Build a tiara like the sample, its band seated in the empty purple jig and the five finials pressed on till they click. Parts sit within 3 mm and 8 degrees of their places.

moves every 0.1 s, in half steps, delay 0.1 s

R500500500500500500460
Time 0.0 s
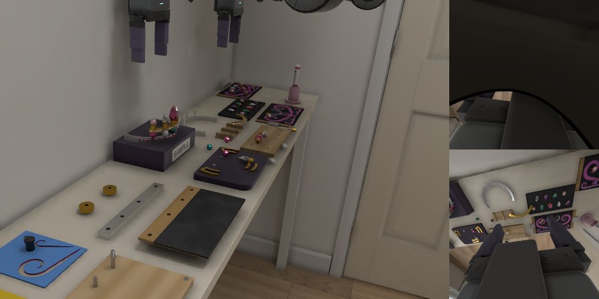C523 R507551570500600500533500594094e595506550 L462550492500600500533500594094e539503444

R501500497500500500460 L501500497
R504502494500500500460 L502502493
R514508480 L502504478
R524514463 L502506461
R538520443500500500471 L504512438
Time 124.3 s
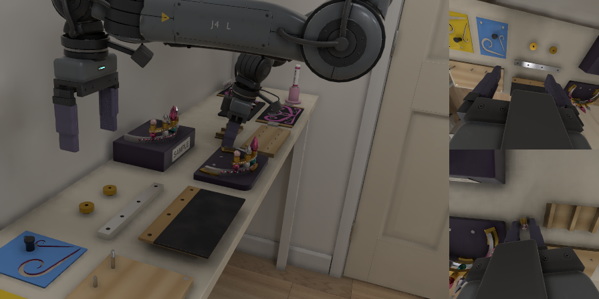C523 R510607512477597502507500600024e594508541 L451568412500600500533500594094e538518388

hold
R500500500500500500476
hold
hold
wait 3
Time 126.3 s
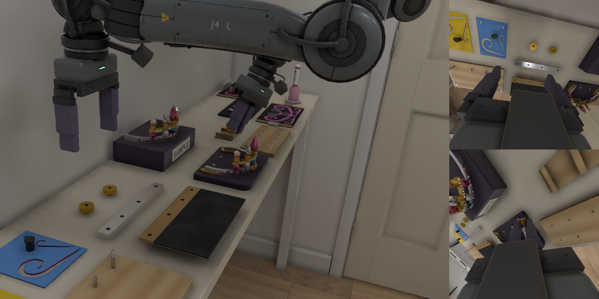C523 R514593504461588474570547554013e614508529 L451568412500600500533500594094e538518388

R512478470433568487500e526502450
R512480470430564484500
R513482472426560481500
R513484472424554480500
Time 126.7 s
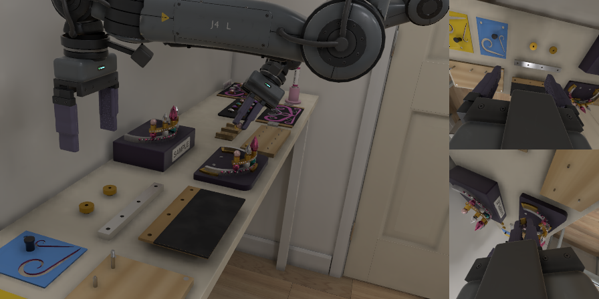C523 R516588498450574455586550485013e620509518 L451568412500600500533500594094e538518388

R516488468422546480500
R517496466427534487500
R517504466435522497500
R514512474453510505500
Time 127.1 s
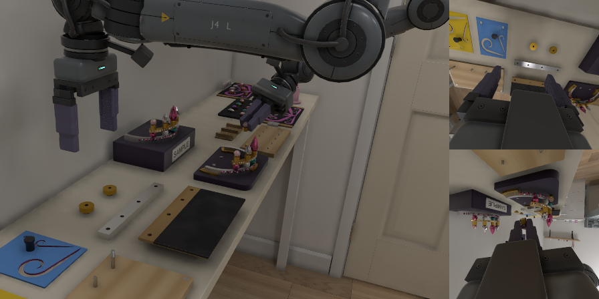C523 R520585491439550438576514437013e619510510 L451568412500600500533500594094e538518388

R509516484471504507500
R504512494487500505500
R501508497
hold
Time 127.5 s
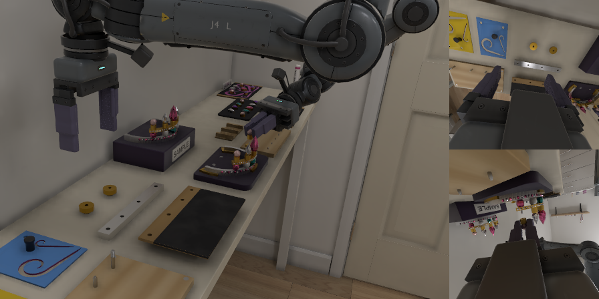C523 R522588487434530431572500431013e612513512 L451568412500600500533500594094e538518388

hold
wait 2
R500502500
R500506500
R499508503502500499500
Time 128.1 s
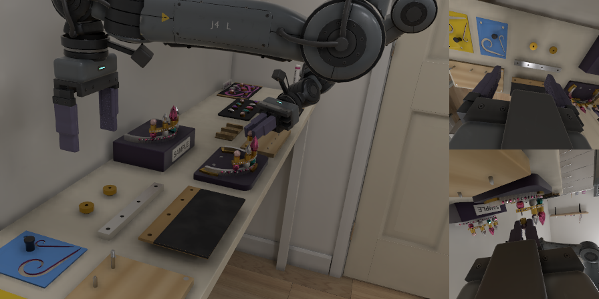C523 R522589487435530431573500431013e611513512 L451568412500600500533500594094e538518388

R501510502
R500510500
R500508500
R500506500
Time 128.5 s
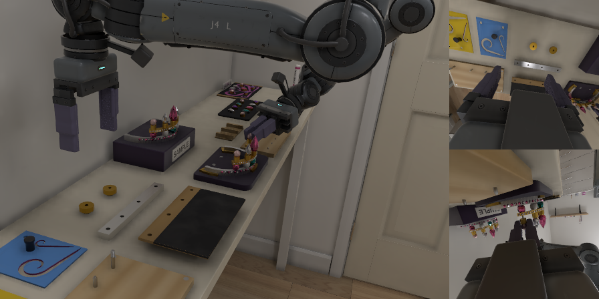C523 R522591487435531431573500431013e610513513 L451568412500600500533500594094e538518388

R500504500
R500502500
hold
hold
R500502500
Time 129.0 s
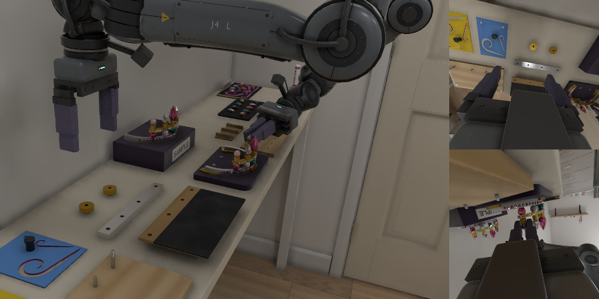C523 R522592487435531431573500431013e609513513 L451568412500600500533500594094e538518388

R500504500
R502508499
R502510499
R503512501
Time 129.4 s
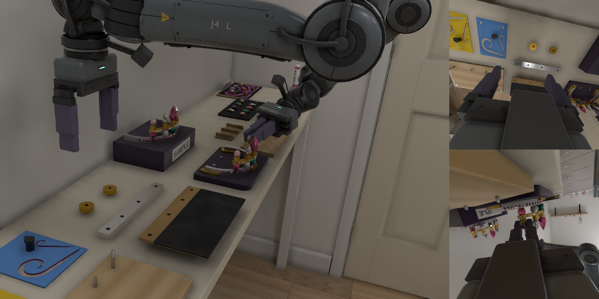C523 R522592487434530431573500431013e609514514 L451568412500600500533500594094e538518388

R503514501
hold
hold
R502508499
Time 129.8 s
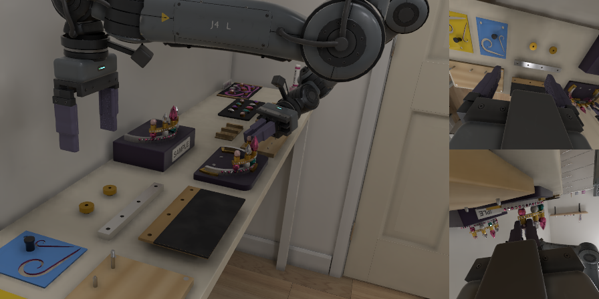C523 R522592487434529430573500432013e608514514 L451568412500600500533500594094e538518388

R500504500503500497510
R500502500503500497507
hold
hold
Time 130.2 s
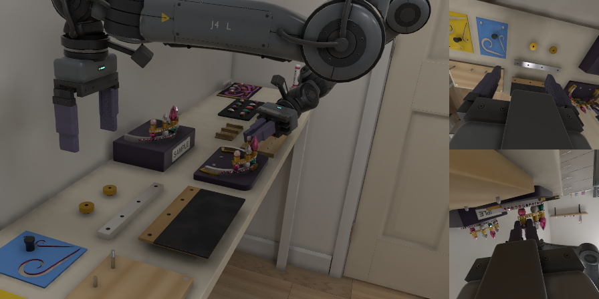C523 R522592487435531431573500432013e609514514 L451568412500600500533500594094e538518388

hold
hold
hold
hold
R500494500
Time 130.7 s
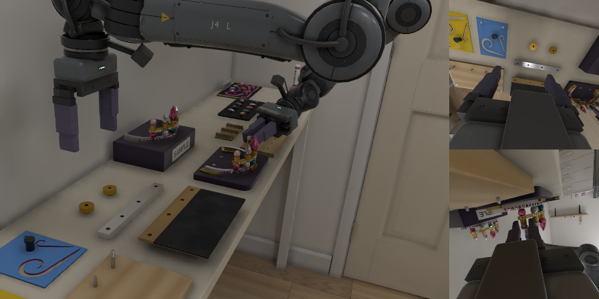C523 R522592487435531431573500432020e609514514 L451568412500600500533500594094e538518388

R500486500
R499468496504500499500
R496450489512498498480
R491440476529492491500e553484442
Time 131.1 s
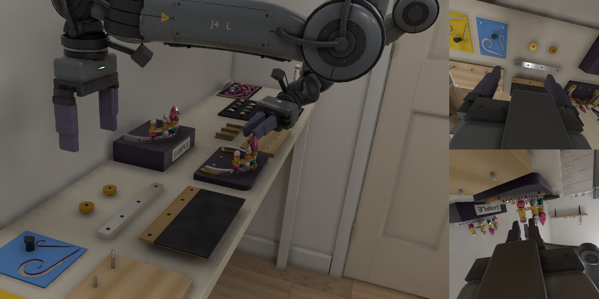C523 R522587486435534431573501432020e612513512 L451568412500600500533500594094e538518388

R487440466546488485500e549482432
R482456458561482479500e533484447
R479474455572476475500
R478492453572472471500
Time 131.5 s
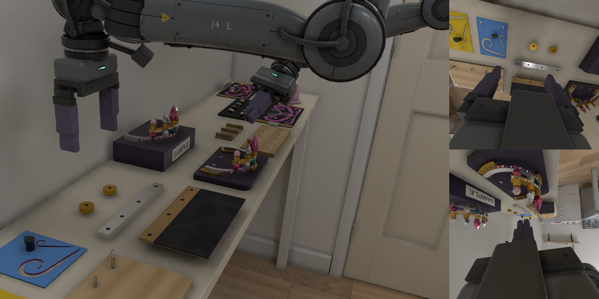C523 R519576478449566444582515444000e622509500 L451568412500600500533500594094e538518388

R480510452569468468500
R482526453566466465500
R488542456560466460500
R494550468550470464500
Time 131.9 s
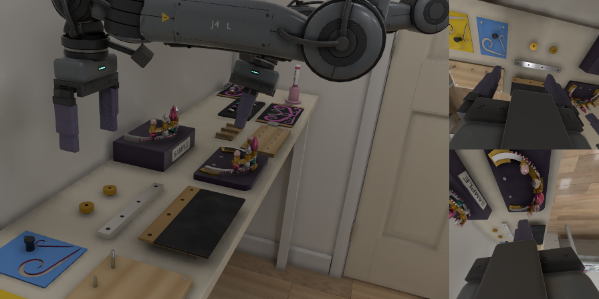C523 R514580467480595477596514475000e613513500 L451568412500600500533500594094e538518388

R493548477537476473500
R499536485522486483500
R501522491510494492500
R501514497503498497500
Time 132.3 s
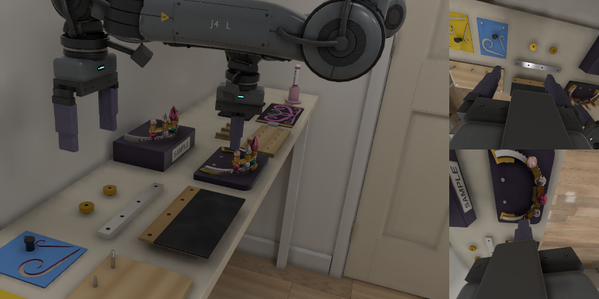C523 R513589463499600500600501492000e591517508 L451568412500600500533500594094e538518388

R502514499
R503514501
R505518502
R505518502
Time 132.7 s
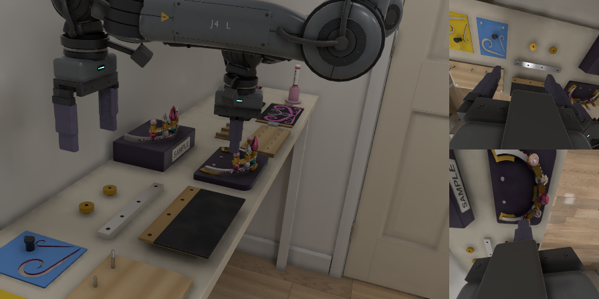C523 R513590463500600500600500492000e589517508 L451568412500600500533500594094e538517388

R505518502 L500500500
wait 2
R505516502
R503506501
R501494502
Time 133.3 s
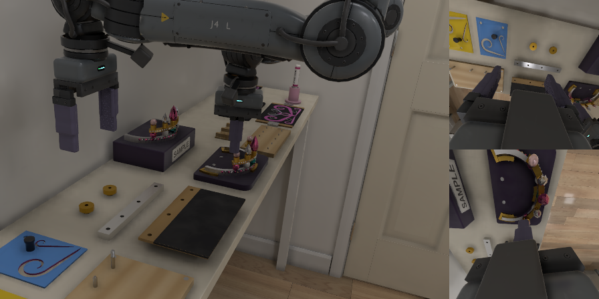C523 R513590463500600500600500492000e589517507 L451568412500600500533500594094e538517388

R500474506
R502456516500500500540
R510444537500500500540
R517438558500500500540
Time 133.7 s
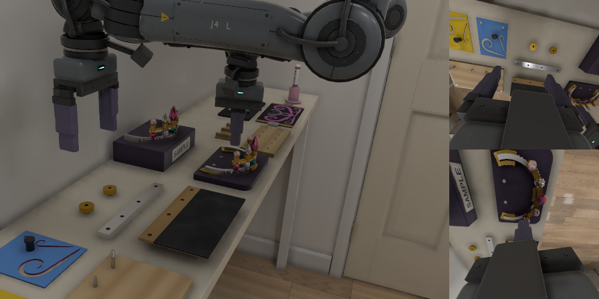C523 R513585465500600500600500492000e591517506 L451568412500600500533500594094e538518388

R524442581500500500540
R527450599500500500540
R528462609500500500540e557486459
R530474613500500500540e546486451
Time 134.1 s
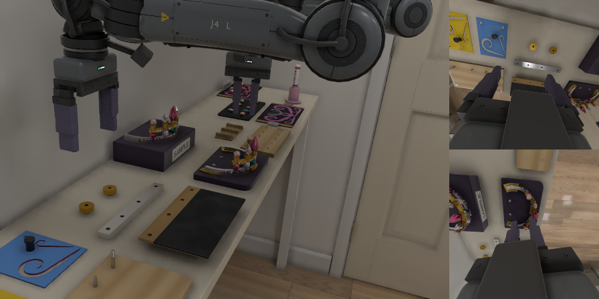C523 R517572481500600500600500492032e604515503 L451568412500600500533500594094e538518388

R531486617502500499540e530488450
R531498617502500499533
R529510605
R525520589
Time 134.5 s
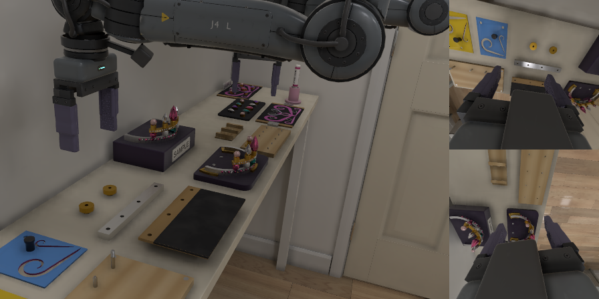C523 R524568507500600500600500492090e611513490 L451568412500600500533500594094e538518388

R516524565
R509522540
R504516518
R502508506
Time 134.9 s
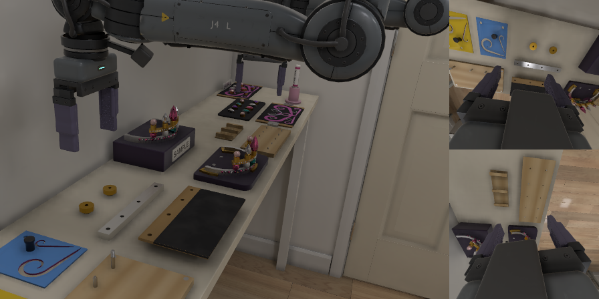C523 R528573521500600500600500492094e610513487 L451568412500600500533500594094e538518388

R500504500
hold
hold
hold
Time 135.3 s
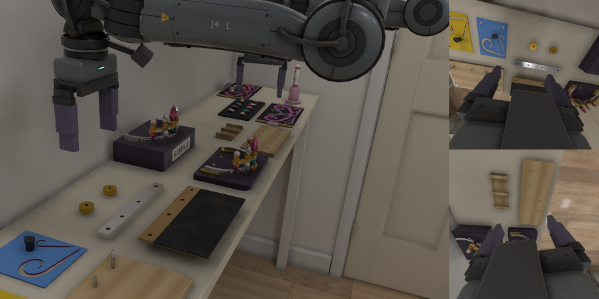C523 R528574522500600500600500492094e610513488 L451568412500600500533500594094e538518388

hold
hold
hold
hold
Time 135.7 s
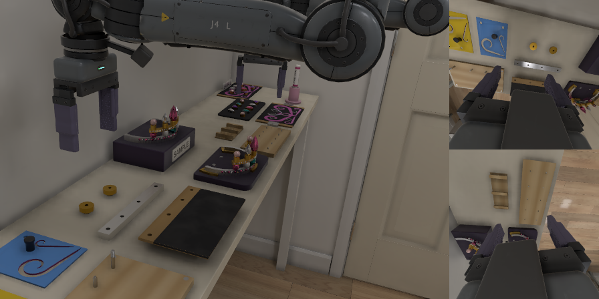C523 R528574522500600500600500492094e610513488 L451568412500600500533500594094e538518388

hold
hold
hold
hold
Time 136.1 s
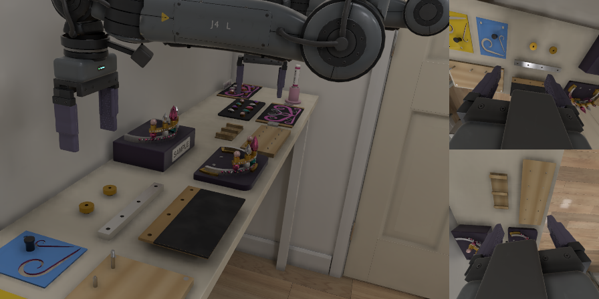C523 R528574522500600500600500492094e610513488 L451568412500600500533500594094e538518388

done
